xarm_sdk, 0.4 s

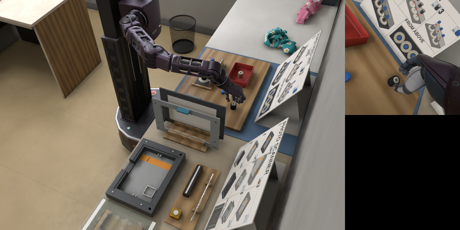R 656 -301 70, 0 0 -100, 96 27 0, 35, tips 12 16 105, 20 63 106, 5 63 105, -8 34 55, -18 33 50. Base. Camera 901 -1339 1130, -32 59 -74, 91 42 -6
arm.set_servo_cartesian([656.0, -301.0, 70.4, 179.9, -0.1, 105.9])
arm.set_gripper_position(364)
arm.move_thumb(12.5, 15.7, 104.6)
arm.move_index(20.2, 63.1, 105.7)
arm.move_middle(5.3, 62.5, 105.1)
arm.move_ring(-8.2, 33.8, 55.5)
arm.move_little(-17.6, 33.0, 49.9)
base.move(0.0, 0.0, 0.0)

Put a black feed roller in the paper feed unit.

arm.set_servo_cartesian([655.8, -301.6, 48.6, 179.8, -0.1, 105.8])
arm.move_thumb(12.4, 15.8, 104.6)
arm.move_index(20.2, 63.6, 105.6)
arm.move_middle(5.4, 63.1, 105.5)
arm.move_ring(-8.2, 33.9, 55.4)
arm.move_little(-18.1, 33.1, 49.2)
base.move(0.0, -0.1, 0.0)
